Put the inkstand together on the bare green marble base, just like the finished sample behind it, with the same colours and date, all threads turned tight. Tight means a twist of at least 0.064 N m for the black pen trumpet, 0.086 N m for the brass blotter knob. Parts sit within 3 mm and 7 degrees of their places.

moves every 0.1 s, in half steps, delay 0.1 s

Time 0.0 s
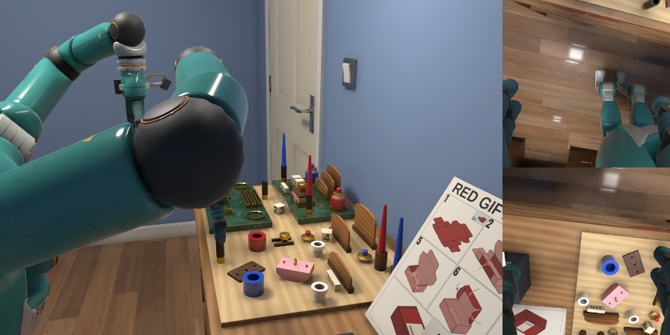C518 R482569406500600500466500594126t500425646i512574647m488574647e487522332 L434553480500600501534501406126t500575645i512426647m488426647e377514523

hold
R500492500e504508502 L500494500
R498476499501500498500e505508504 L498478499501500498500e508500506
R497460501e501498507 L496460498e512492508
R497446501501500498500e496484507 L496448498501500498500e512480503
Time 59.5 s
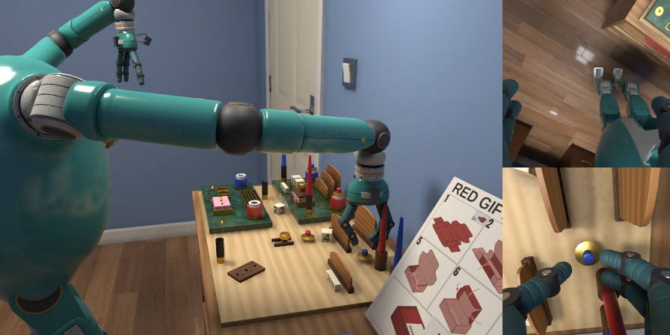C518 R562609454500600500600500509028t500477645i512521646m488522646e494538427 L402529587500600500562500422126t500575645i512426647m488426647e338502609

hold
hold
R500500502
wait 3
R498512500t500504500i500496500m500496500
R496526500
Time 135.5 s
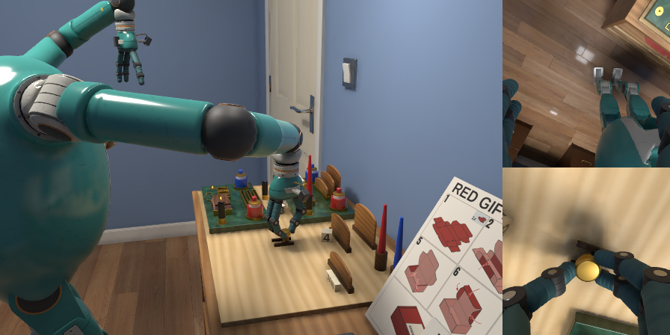C518 R520613478500600500416500446016t500483645i512516646m488515646e491536412 L402529587500600500562500422126t500575645i512426647m488426647e338502609

R450448550498468500500e509478525
R434444567498458500500
R426444573498452500500
R423452576498450502500
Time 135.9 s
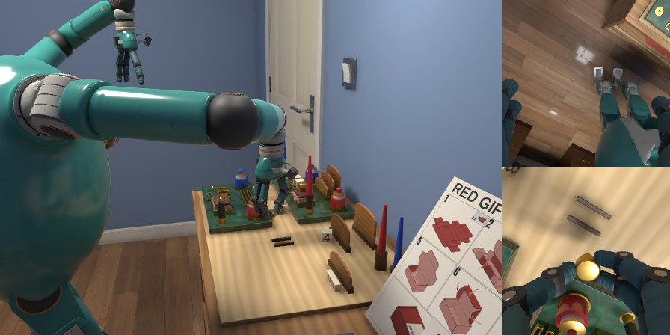C518 R510603488500600500430500429016t500483645i512516646m488515646e493532417 L402529587500600500562500422126t500575645i512426647m488426647e338502609

R421460578500450502500
R417478581500448500500
R417494581500448500500
R425508576498452502500
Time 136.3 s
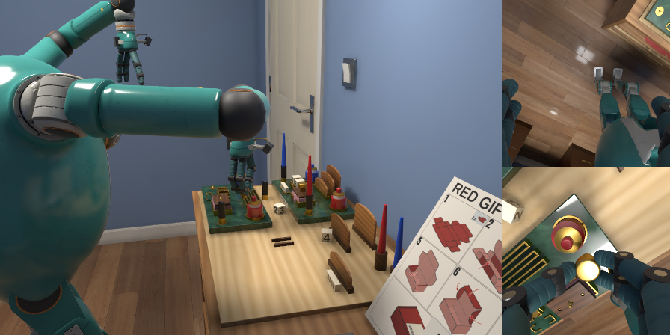C518 R493595505500600499462499407016t500483645i512516646m488515646e495533432 L402529587500600500562500422126t500575645i512426647m488426647e338502609

R435516564498458500500e497512577
R457520542500472500500
R478516521502486500500
R493510507
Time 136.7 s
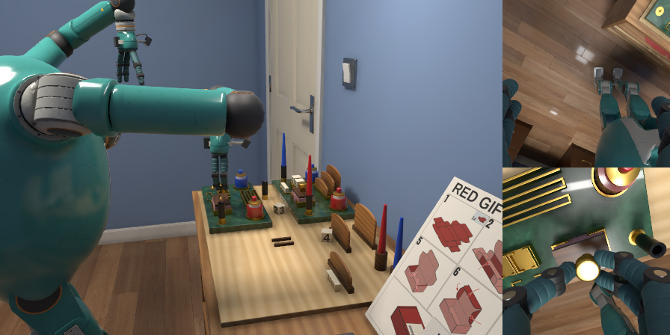C518 R479597519500600498492498400016t500483645i512516646m488515646e495536448 L402529587500600500562500422126t500575645i512426647m488426647e338502609

hold
hold
hold
R500502500500500502500
R498506498
